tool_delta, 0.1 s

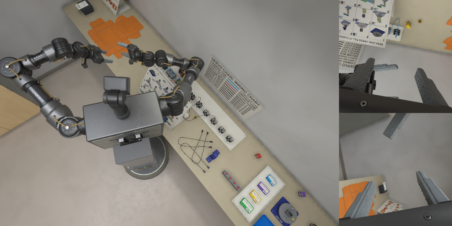R -257 973 775, -89 13 44, -8 -99 13, 72. L -337 970 705, 55 74 38, -58 0 82, 72. Base. Camera 2284, 6 94 32, 100 -6 0

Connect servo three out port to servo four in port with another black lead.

R499500499500500500500 L499500501500500500500 B493500523
